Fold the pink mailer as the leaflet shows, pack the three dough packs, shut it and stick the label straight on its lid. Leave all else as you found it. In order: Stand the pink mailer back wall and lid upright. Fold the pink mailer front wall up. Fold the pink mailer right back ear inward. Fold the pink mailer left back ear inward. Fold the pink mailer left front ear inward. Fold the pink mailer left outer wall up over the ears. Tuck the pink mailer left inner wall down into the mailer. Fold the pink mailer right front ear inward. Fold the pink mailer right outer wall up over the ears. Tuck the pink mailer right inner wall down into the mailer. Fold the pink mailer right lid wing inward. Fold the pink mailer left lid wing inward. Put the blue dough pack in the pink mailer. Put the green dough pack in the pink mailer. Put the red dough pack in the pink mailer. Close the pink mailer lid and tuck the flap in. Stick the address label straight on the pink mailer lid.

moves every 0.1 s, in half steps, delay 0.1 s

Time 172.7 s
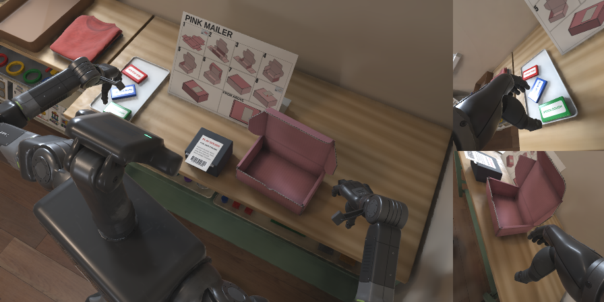C558 R583762368500600500480500598083t515498624i521595625m504596625r488597622l472597606e569729272 L404770480487599503473500404075t515499625i521409625m504409625r488408621l472408608e350716396

L507512545502460500500t500497500
L505512544502460500500t500499500i500502500
L505510544500460500500t500492500i500505500m500503499
L507510543500460500500t500501500i500500501m500501500
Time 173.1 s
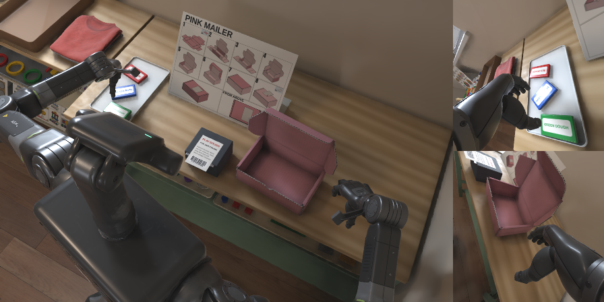C558 R583762368500600500480500598083t515498624i521595625m504596625r488597622l472597606e569729272 L405773490486599500502500400070t515497625i521412625m504411625r488410621l472409608e357715407

L509518541502462500500t500494500i500502500m500502500
L508550527502474500500t500502500i500497500m500499501l500502501
L505582510m500499500
L500580500l500501500
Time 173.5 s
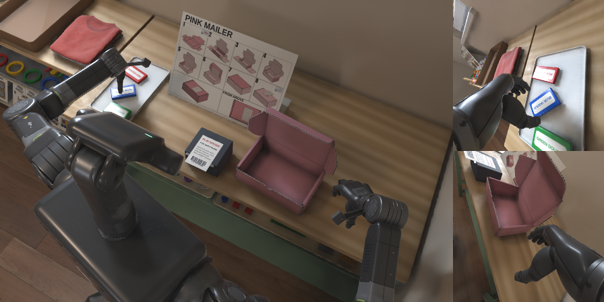C558 R583762368500600500480500598083t515498624i521595625m504596625r488597622l472597606e569729272 L406781497487599496524500403066t515493625i521413626m504412626r488410621l472410609e369724412

R500498498 L500558498l500499500
L500528498
hold
hold
